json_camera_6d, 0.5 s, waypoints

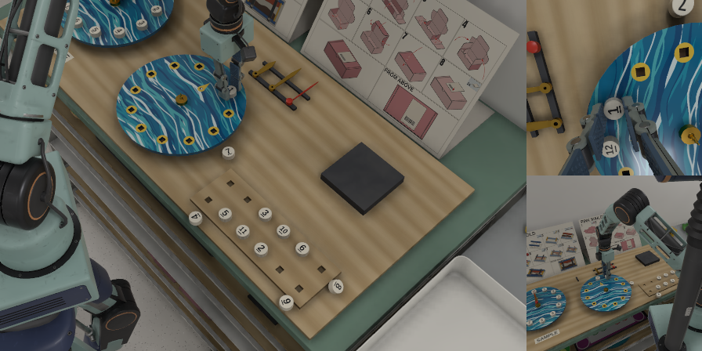R -72 -192 1494, 0 57 82, -67 61 -42, 24. Base. Camera 1192, 0 -56 -83
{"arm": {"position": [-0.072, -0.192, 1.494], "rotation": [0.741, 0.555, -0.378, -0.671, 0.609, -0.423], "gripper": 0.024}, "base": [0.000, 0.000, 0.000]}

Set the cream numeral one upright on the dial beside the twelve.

{"arm": {"position": [-0.072, -0.192, 1.494], "rotation": [0.741, 0.555, -0.378, -0.671, 0.608, -0.423], "gripper": 0.038}, "base": [0.000, 0.000, 0.000]}
